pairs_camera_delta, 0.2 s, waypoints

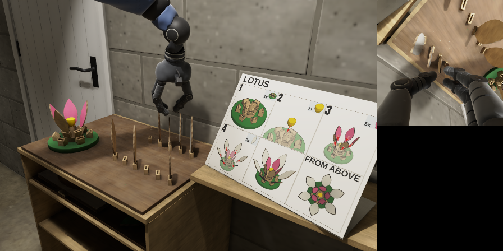R -60 -61 1023, -10 78 62, -98 3 -20, 14, tips 0 -19 177, 15 18 178, -15 17 178. Base. Camera 511, 1 -92 -38

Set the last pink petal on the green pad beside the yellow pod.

position x=-1 y=+9 z=+7 grip=-1 thumb thumb_x=+0 thumb_y=+0 thumb_z=+0 index index_x=+0 index_y=+0 index_z=+0 middle middle_x=+0 middle_y=+0 middle_z=+0 | base forward=+0 left=+0 turn_left=+0.0
